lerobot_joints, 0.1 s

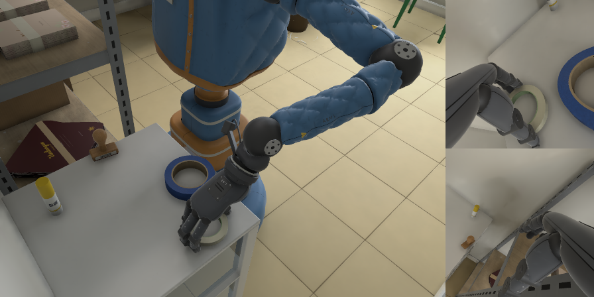R joints 148 5 -96 104 -74 82 -83, 359 68 388, 0 0 -100, 100 0 0, 96, tips 17 -13 122, 29 106 124, 6 107 125, -18 107 121. L joints -26 76 13 111 60 -43 21, 427 485 17, 0 0 -100, -100 5 0, 85, tips 17 4 124, 28 -97 126, 6 -97 125, -17 -95 121. Torso joints 391. Camera 686 777 633, -49 -50 -72, -75 66 5
{"right_j1.pos": 148.4, "right_j2.pos": 4.6, "right_j3.pos": -96.0, "right_j4.pos": 103.7, "right_j5.pos": -74.1, "right_j6.pos": 81.8, "right_j7.pos": -82.9, "right_grip.pos": 100, "right_thumb_x.pos": 16.8, "right_thumb_y.pos": -12.7, "right_thumb_z.pos": 121.9, "right_index_x.pos": 29.1, "right_index_y.pos": 105.9, "right_index_z.pos": 123.5, "right_middle_x.pos": 5.6, "right_middle_y.pos": 107.0, "right_middle_z.pos": 124.6, "right_ring_x.pos": -18.0, "right_ring_y.pos": 106.8, "right_ring_z.pos": 121.1, "left_j1.pos": -25.6, "left_j2.pos": 76.3, "left_j3.pos": 13.4, "left_j4.pos": 110.6, "left_j5.pos": 60.2, "left_j6.pos": -43.3, "left_j7.pos": 20.7, "left_grip.pos": 88, "left_thumb_x.pos": 16.5, "left_thumb_y.pos": 4.4, "left_thumb_z.pos": 124.4, "left_index_x.pos": 28.1, "left_index_y.pos": -96.5, "left_index_z.pos": 126.3, "left_middle_x.pos": 5.6, "left_middle_y.pos": -96.9, "left_middle_z.pos": 124.8, "left_ring_x.pos": -16.9, "left_ring_y.pos": -95.3, "left_ring_z.pos": 121.0, "t1.pos": 391.0}

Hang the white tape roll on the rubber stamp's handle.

{"right_j1.pos": 148.4, "right_j2.pos": 4.7, "right_j3.pos": -96.0, "right_j4.pos": 103.7, "right_j5.pos": -74.1, "right_j6.pos": 81.8, "right_j7.pos": -82.9, "right_grip.pos": 100, "right_thumb_x.pos": 16.8, "right_thumb_y.pos": -12.7, "right_thumb_z.pos": 121.9, "right_index_x.pos": 29.1, "right_index_y.pos": 105.9, "right_index_z.pos": 123.5, "right_middle_x.pos": 5.6, "right_middle_y.pos": 107.0, "right_middle_z.pos": 124.6, "right_ring_x.pos": -18.0, "right_ring_y.pos": 106.8, "right_ring_z.pos": 121.1, "left_j1.pos": -26.8, "left_j2.pos": 76.4, "left_j3.pos": 16.7, "left_j4.pos": 111.8, "left_j5.pos": 61.4, "left_j6.pos": -45.8, "left_j7.pos": 20.3, "left_grip.pos": 73, "left_thumb_x.pos": 17.3, "left_thumb_y.pos": -6.0, "left_thumb_z.pos": 126.6, "left_index_x.pos": 27.3, "left_index_y.pos": -90.6, "left_index_z.pos": 126.8, "left_middle_x.pos": 5.6, "left_middle_y.pos": -95.8, "left_middle_z.pos": 124.8, "left_ring_x.pos": -17.0, "left_ring_y.pos": -95.1, "left_ring_z.pos": 121.1, "t1.pos": 390.9}
